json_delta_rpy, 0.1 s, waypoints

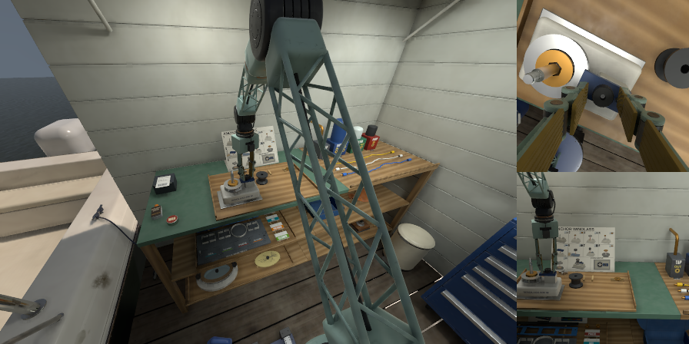R 859 -26 165, -1 0 -100, 32 -95 0, 47. Base. Camera 64 181 722, 79 -27 -55, -33 -94 0

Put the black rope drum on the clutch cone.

{"arm": {"position": {"x": 0.0, "y": 0.0, "z": 30.0}, "rotation": {"roll": 0.0, "pitch": -0.1, "yaw": -0.1}, "grip": 0.47}}
